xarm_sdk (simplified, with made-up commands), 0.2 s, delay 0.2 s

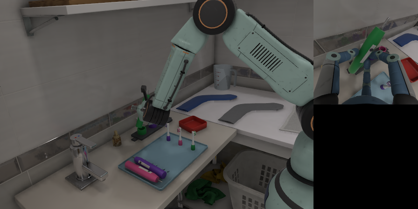R 599 17 137, 75 -55 -37, -67 -65 -37, 23, tips 0 -27 146, 12 11 142, -12 11 143. Base. Camera -75 696 573, 61 -69 -39, -76 -65 -6
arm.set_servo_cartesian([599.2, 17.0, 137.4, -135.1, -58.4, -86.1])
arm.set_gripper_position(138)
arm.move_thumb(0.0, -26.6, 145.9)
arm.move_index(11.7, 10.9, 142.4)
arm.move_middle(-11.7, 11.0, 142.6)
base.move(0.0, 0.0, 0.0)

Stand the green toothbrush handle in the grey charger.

arm.set_servo_cartesian([629.8, 6.4, 132.0, -152.3, -81.3, -50.9])
arm.set_gripper_position(50)
arm.move_thumb(0.0, -13.6, 140.9)
arm.move_index(8.6, 3.1, 139.4)
arm.move_middle(-7.7, 2.1, 138.6)
base.move(-0.1, 0.1, 0.0)
